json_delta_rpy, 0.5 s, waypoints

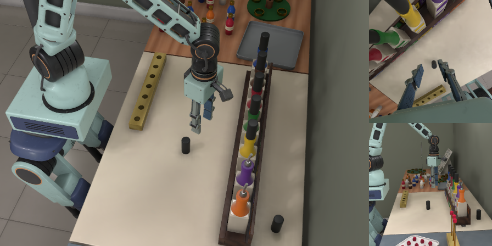R 426 -11 962, 0 1 -100, -38 -93 -1, 48. Base. Camera 541 -785 1903, -13 62 -77, 98 21 0

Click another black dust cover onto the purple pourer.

{"arm": {"position": {"x": -47.1, "y": 14.1, "z": -78.6}, "rotation": {"roll": 0.1, "pitch": 0.2, "yaw": 0.0}}}
